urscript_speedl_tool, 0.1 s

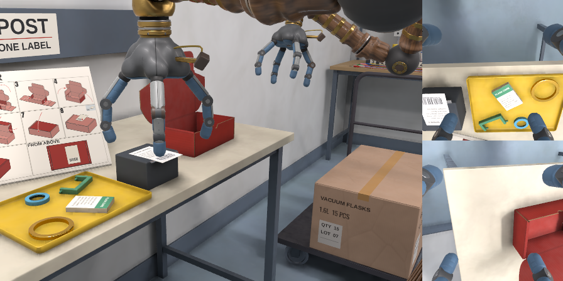R 252 205 1458, -19 94 -29, -96 -24 -14, 159, tips 0 -89 179, 89 0 179, 0 89 179, -89 0 179. L -101 218 776, 0 100 1, 14 1 -99, 160, tips 0 90 179, 90 0 179, 0 -90 179, -90 0 179. Base. Camera 1264, 0 29 96, 100 0 0

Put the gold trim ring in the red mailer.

speedl(in_tool([0.005, 0.007, 0.002, 0.02, -0.01, 0.00]), a=5) # right
rq_move(47) # right
set_thumb([0.000, 0.000, 0.000]) # right
set_index([0.000, 0.000, 0.000]) # right
set_middle([0.000, 0.000, 0.000]) # right
set_ring([0.000, 0.000, 0.000]) # right
speedl(in_tool([-0.006, 0.005, 0.005, 0.00, 0.00, 0.00]), a=5) # left
rq_move(46) # left
set_thumb([0.000, 0.000, 0.000]) # left
set_index([0.000, 0.000, 0.000]) # left
set_middle([0.000, 0.000, 0.000]) # left
set_ring([0.000, 0.000, 0.000]) # left
set_base([0.170, 0.167, 0.07])
